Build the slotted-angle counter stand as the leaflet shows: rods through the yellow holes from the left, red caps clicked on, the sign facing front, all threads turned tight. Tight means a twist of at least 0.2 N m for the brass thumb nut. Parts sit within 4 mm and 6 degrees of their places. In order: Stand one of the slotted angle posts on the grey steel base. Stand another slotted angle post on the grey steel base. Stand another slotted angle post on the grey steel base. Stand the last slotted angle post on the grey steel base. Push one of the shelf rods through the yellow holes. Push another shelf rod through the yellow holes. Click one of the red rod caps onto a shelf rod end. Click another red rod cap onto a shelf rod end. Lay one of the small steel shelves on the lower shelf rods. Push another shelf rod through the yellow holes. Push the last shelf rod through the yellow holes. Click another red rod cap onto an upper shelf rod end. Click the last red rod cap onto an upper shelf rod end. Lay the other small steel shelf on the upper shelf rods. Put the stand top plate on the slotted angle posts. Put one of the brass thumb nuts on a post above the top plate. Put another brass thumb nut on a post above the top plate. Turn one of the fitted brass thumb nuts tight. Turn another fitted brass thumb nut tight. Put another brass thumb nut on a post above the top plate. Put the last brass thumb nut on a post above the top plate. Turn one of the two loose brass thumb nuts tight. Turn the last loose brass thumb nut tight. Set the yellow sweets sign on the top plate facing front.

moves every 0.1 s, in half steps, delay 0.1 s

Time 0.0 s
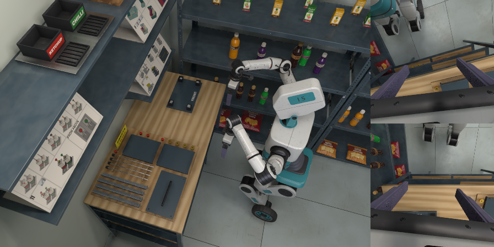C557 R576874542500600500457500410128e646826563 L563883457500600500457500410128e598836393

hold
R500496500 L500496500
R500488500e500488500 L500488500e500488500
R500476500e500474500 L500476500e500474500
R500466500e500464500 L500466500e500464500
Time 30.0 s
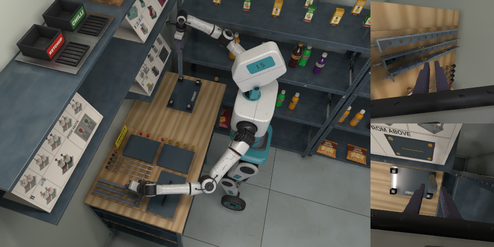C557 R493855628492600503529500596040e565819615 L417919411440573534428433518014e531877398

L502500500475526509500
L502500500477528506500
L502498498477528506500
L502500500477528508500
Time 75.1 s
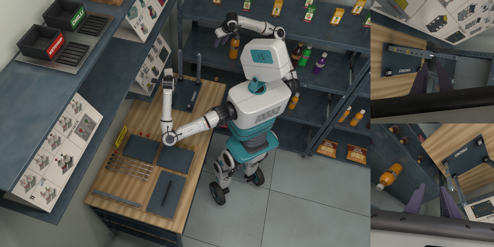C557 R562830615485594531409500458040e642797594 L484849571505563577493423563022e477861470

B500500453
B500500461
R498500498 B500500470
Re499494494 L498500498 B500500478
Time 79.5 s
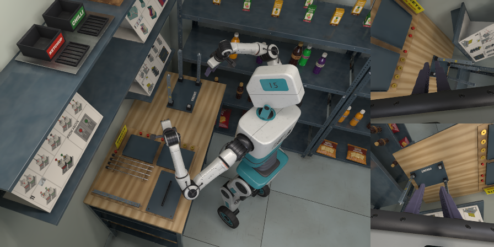C557 R538830552477594525428500431040e619796558 L469859473478569569483428567014e509873388

L444558427477506514500
L444556425478508516500e522510480
L444556425478508516500e524506475
L444556425479506514500e518510484
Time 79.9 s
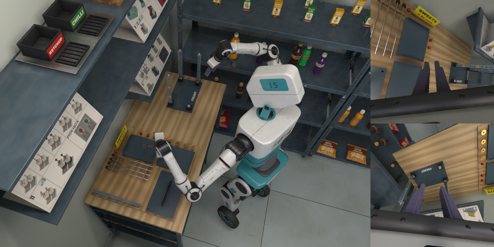C557 R538830552476594525428500431040e619796558 L457871457473576559495438578014e514877385

L444554427479506514500
L444554427478506516500
L444554425478506516500
L444554425479508514500
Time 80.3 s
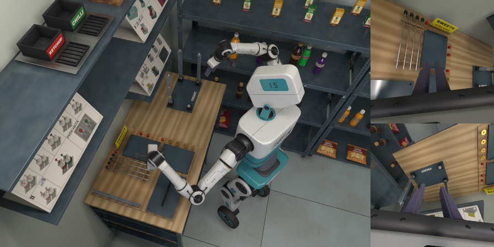C557 R538830552476594525428500431040e619796558 L444884440467581548506451587014e517879383

L442554428479508514500
L442554428480506516500
L444554427480506516500
L444552427480506516500
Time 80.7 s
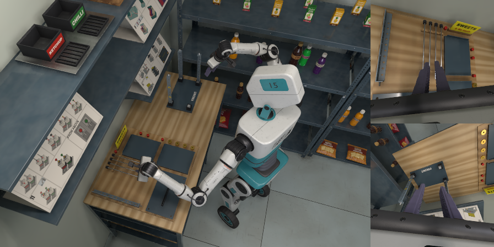C557 R538830552476594525428500431040e619796558 L432896424461584538517466593014e519880381

L442552428478508516500
L442554428478508516500
L442552428480506516500
L442550428480506516500
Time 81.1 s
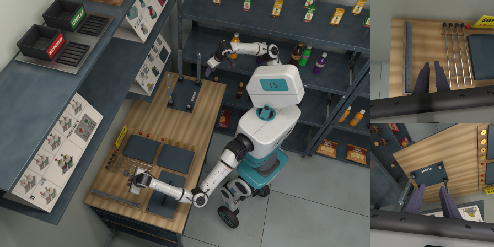C557 R538830552476594525428500431040e619796558 L419908408454584527526483595014e519879381

L445548431480506516500
L456538446485504514500
L470524465491502509500
L484510484494502505500
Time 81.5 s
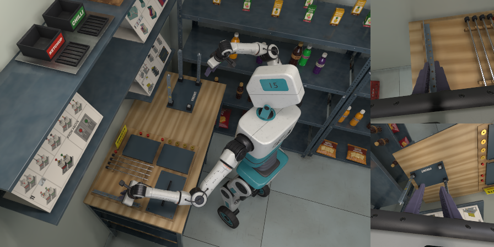C557 R538830552476594525428500431040e619796558 L409918394447582519531498595014e518878381

hold
hold
hold
hold
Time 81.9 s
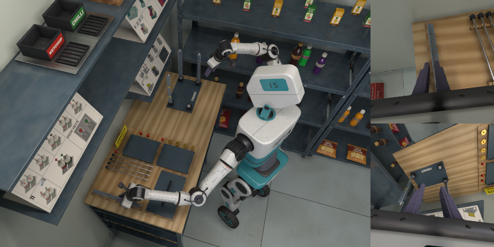C557 R538830552477594525428500431040e619796558 L407918393446582518532500595014e518878381

hold
hold
L500500502
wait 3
L486520505
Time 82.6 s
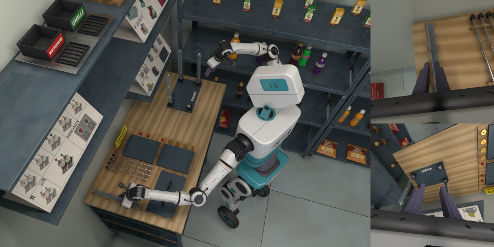C557 R538830552477594525428500431040e619796558 L408918393446582518532500595014e518878381

L473540509
L471542507
L475536509500498502500
L481530506
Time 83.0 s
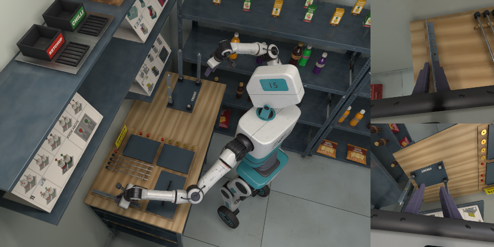C557 R538830552477594525428500431040e619796558 L402927395446582518531500595014e513877385

L485524506
L490514503
L496506500
hold
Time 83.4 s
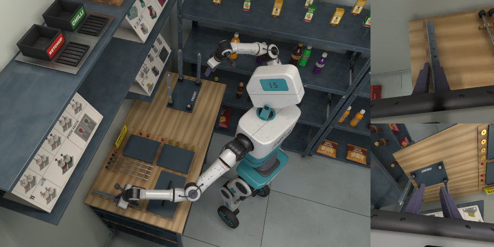C557 R538830552477594525428500431040e619796558 L399931396445582518531500595014e512877388

L500500500500500500486
hold
hold
hold
hold
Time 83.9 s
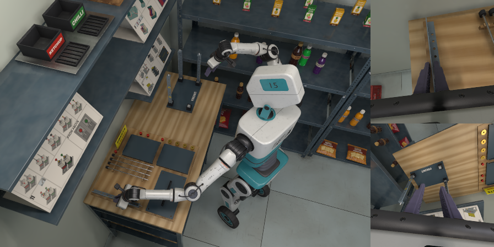C557 R538830552477594525428500431040e619796558 L399931396445582518531500595003e511877388

hold
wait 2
R491516491510488503510 L500466502
R484532480521476506500 L502434504e497480488
R483536476523472508500 L510422519504500498500e497480490
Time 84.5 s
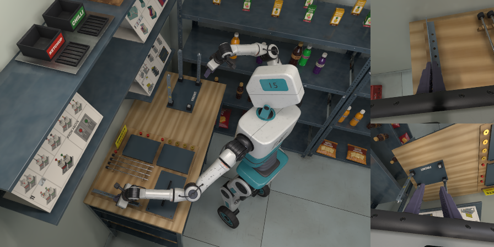C557 R536833550472591530434504425040e620797559 L400924396445582518531500595003e511875386

R482536478523472510500 L524434538507500493500e499486492
R480536478523472508500 L537456564511500489500
R479536476523472508500 L549478587514500484500
R479536474523472508500 L554490597516500482500
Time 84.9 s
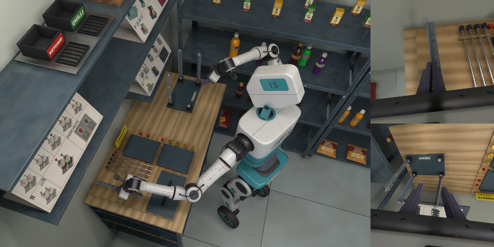C557 R531841545459583538451516414050e620798561 L408914410453585524530490595003e512874385

R481534474523474508500 L557488599516500482500
R481534474523474508500 L557488599518498480500
R481534474523472508500 L557488599518498480500e494514515
R479534474523472508500 L557488601518500482500
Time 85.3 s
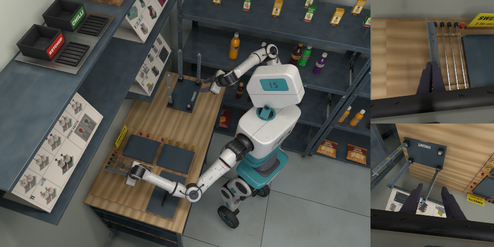C557 R527849539446572543468530410050e619799561 L420912431465587533526475593003e512876387

R479536474523472508500 L557488599518500482500
R481534472523472508500 L557486599518500482500
R481534472523472508500 L557486599518500482500
R481534472523472508500 L557486599516500482500e491516527
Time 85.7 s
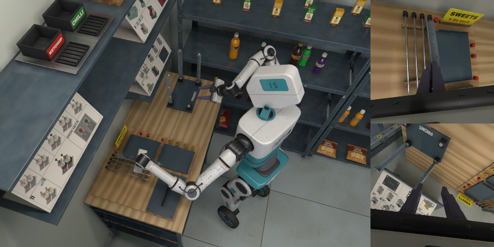C557 R522857533433561542486545412050e616801560 L433909453476587544521460590003e510878390

R481534470523472508500 L555484599516500482500
R481534470523472508500 L555484599518498482500
R481534470523472508500 L554486597518498482500
R481534470523472508500 L554486597518500482500e492524541
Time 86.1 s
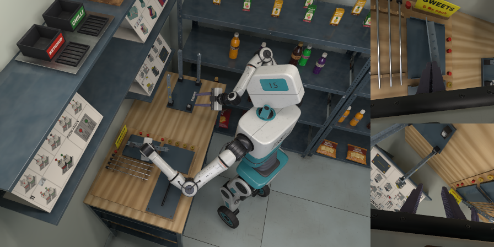C557 R518865526421550536501560420050e612803558 L445907475488584554513448584003e508882398

R481534470523472508500 L554484597518500482500e491526547
R483536470523472508500 L556484597516500482500e493526547
R483534470521474508500 L556484595516498482500e495526549
R488524477517480506500 L554482595518498482500
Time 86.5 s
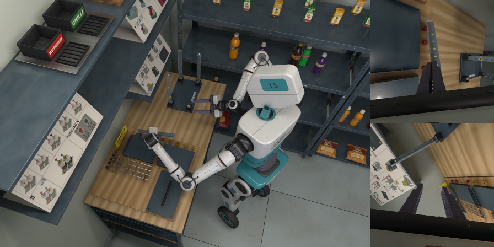C557 R513872519412539527513574434050e606807556 L458903496499577563504437577003e506888408

R492516485511488505500 L554482595518500482500
R497506492504494502500 L554482597518500482500
R500502498502498500500 L554482597516498482500
L554484595516498482500e510526559
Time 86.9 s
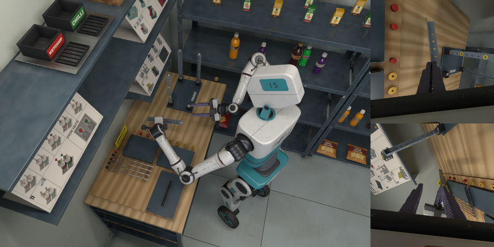C557 R512875517410536523515577439050e605809556 L470900518508569572493428569003e506892420

L552484589516498482500e514528559
L539486568513500487500
L525490544509500493500
L512494521506500495500
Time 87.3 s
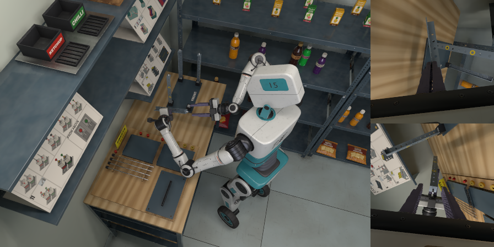C557 R512875517410536523515577439050e605809556 L479897534514561578485423562003e508896430

hold
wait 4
L500498498
hold
L500498498
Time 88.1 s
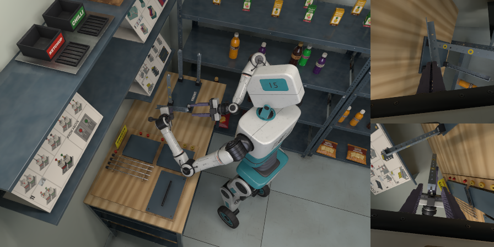C557 R512875517410536523515577439050e605809556 L479897534515560579485423562003e508897431

hold
hold
R477508506
R455516511
R451518511
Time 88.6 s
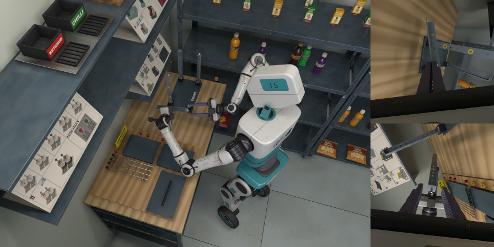C557 R507876519410536523515577438050e603811555 L479897534515560579485423562003e508897431

R457516513
R461516510
R467514508
R480508504 L500498500502500500500
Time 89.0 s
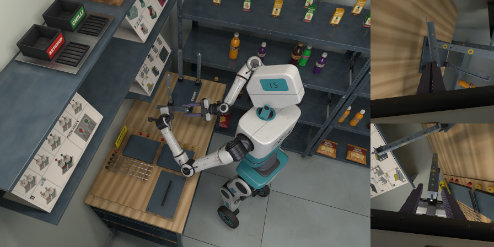C557 R498880521410536524515577438050e599815554 L479897534515560579485423562003e508897431

hold
L502498500
R502498500500500500460
R500498500500500500460
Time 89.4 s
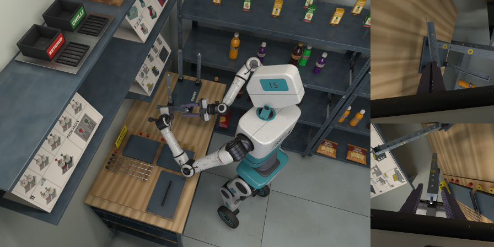C557 R497880521410536523515577438050e599815554 L479897534515560579485422561003e509897431

R500500500500500500460
hold
R500500500500500500473
hold
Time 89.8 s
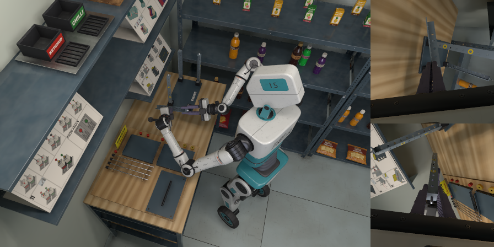C557 R497880521410536523515577438024e599815554 L479897534515560579485423561003e509897431

hold
hold
hold
hold
L500500500500500500519
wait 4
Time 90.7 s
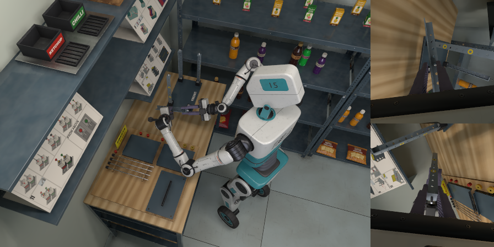C557 R497881521410537523516577438024e599815554 L479897534515559579485422561022e508897431

hold
L499492488
L495478470
R509488509496504498500 L494468458
R523470524485514492500 L493466456
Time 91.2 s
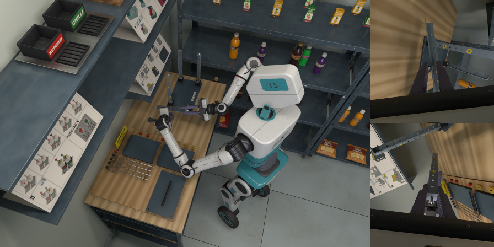C557 R497880521410538523516576437024e600814555 L478894530515559579485422561022e507895427

R532458533479520488500 L496474466
R536454534479520488500
R536454534479520488500
R532456535479520488500
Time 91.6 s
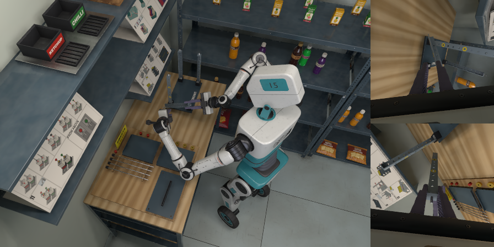C557 R505872528419552528514563423024e610805558 L478890524515559579485422561022e507894425

R528458535479520488500
R526462535479522488500
R520464538479522488500
R514468539479520488500
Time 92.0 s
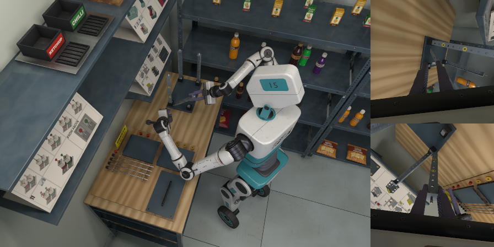C557 R511863536431566529507546411024e617802561 L478890524515560579485423561022e507894425

R506470540479520488500
R502472540478522486500
R496476541478522486500
R490478543479520488500
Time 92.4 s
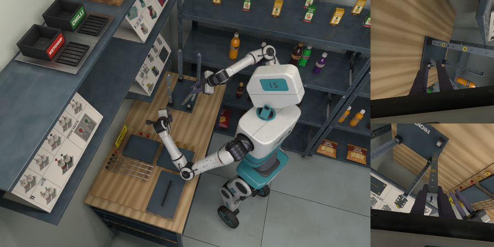C557 R513857545445579526496528404024e616803562 L478890524515560579485423561022e507894425

R487480546479520488500
R485482544479522488500
R483484544479522488500
R481484544478522486500
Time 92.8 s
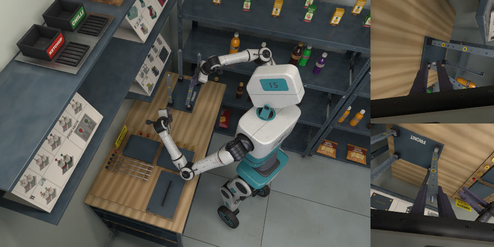C557 R510853555458589518483511402024e609807559 L478890524515560579485423561022e507894425

R482492540481518490500
R487510528487514493500
R494516519494510497500
hold
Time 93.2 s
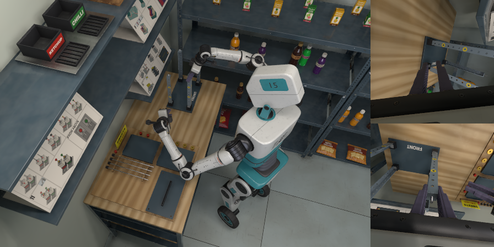C557 R507854562468594509471500404024e601812553 L478890524515560579485423561022e507894425

hold
hold
hold
hold
R500496502
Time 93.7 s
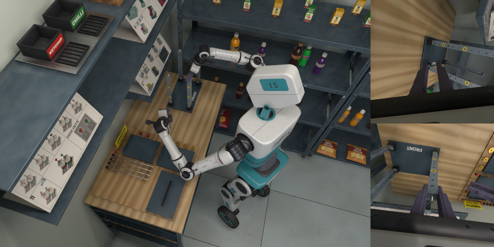C557 R507855563468594510470500404024e601812554 L478890524515560579485423561022e507894425

hold
hold
hold
R498508498
R496516498
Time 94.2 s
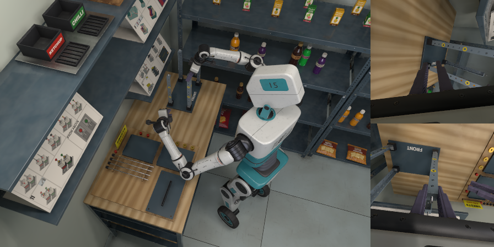C557 R507854563468594510470500404024e601812554 L478890524515560579485423561022e507894425

R498516500
R500512502
R502512500
R502512500
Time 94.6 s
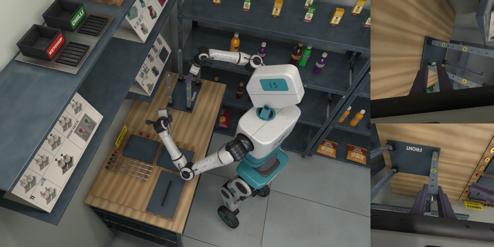C557 R506858563468594510471500404024e601814555 L478890524515560579485423561022e507894425

R500520500
R500528498
R500530498
R500528500
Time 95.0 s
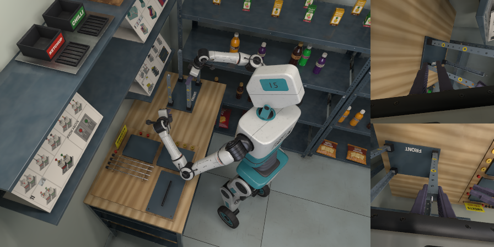C557 R506864563468594510470500404024e602816558 L478890524515560579485423561022e507894425

R500516500
hold
hold
R500508500500500498516
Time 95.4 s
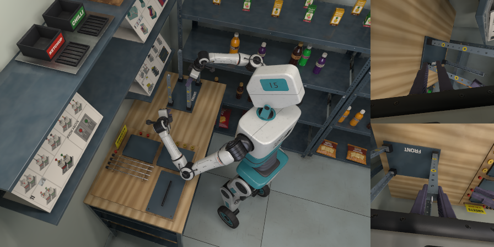C557 R506866563467594510470500404024e602816558 L478890524515560579485422561022e507894425

hold
hold
hold
hold
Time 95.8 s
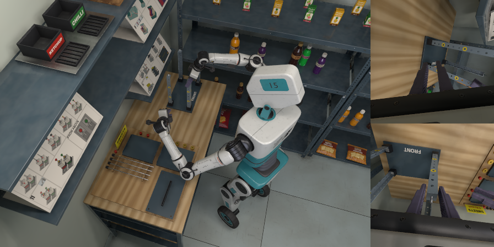C557 R506867563468594510470500405040e602817558 L478890524515560579485423561022e507894425

R502498498
R502494498
R500468500
R502442502
